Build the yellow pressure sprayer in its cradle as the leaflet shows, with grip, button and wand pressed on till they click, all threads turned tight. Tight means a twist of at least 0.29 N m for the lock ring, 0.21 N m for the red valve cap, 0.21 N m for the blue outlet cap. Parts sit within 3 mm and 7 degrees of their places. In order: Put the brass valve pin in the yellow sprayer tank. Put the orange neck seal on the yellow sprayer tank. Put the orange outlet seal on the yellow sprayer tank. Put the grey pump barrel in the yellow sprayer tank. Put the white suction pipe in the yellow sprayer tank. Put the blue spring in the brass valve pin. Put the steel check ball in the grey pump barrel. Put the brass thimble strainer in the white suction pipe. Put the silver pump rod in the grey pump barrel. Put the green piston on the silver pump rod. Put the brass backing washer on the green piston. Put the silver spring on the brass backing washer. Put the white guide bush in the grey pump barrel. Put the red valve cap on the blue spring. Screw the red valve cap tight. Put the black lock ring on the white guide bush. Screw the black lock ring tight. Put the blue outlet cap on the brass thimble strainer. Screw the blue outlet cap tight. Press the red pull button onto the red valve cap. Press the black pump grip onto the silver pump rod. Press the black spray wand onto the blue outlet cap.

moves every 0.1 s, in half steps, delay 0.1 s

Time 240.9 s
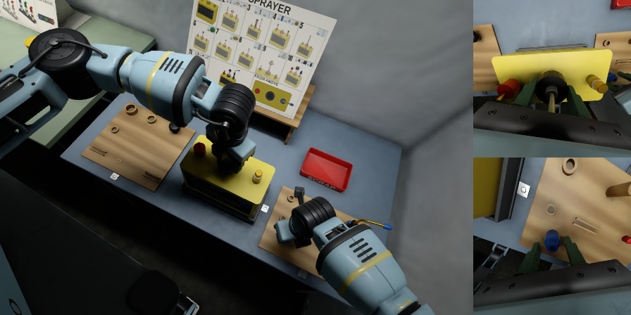C562 R549681288500600500598500519046e574596221 L504641329500600501573501431056e430582346

R500526500
R500514500
hold
hold
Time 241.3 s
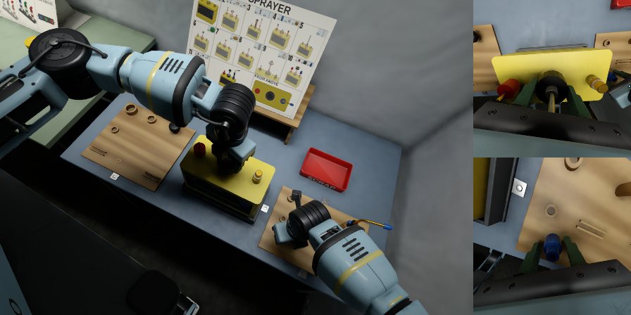C562 R549686288500600500598500519046e574598223 L504641329500600501573501431056e430582346

hold
hold
R500500500500500500460 L500500500500504500513
R500500500500500500460
R500500500500500500461
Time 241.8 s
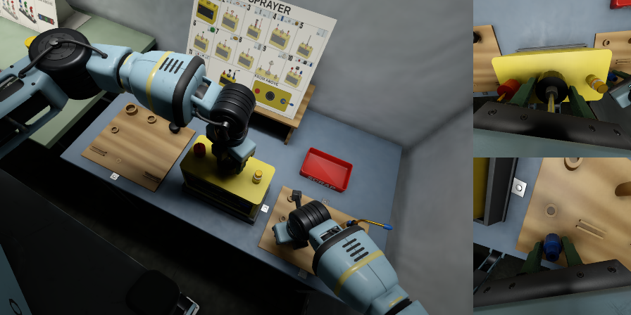C562 R549686288500600500598500519033e574598222 L504641329500600501572501431069e430582346

L500500500
hold
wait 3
R500484500e500488503 L500482500
R499464501 L500462500
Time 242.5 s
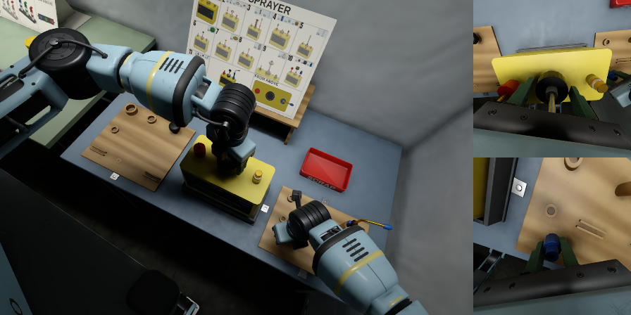C562 R549686288500600500598500519031e574598222 L504641329500600501571501430069e430582346

R497440506 L500434500
R493424510 L500416500
R485410519 L500404503
R478406526e499460520 L496410504500500500486
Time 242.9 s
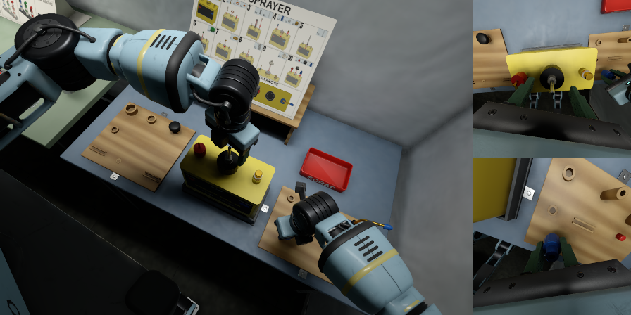C562 R549674289500600500598500519031e574593221 L504628329500600501571501430069e429575345

R469410534 L487438515500498500500
R463414542499498499500 L475470529
R458420549 L463510545500494500500
R455424552 L454540553500492500500
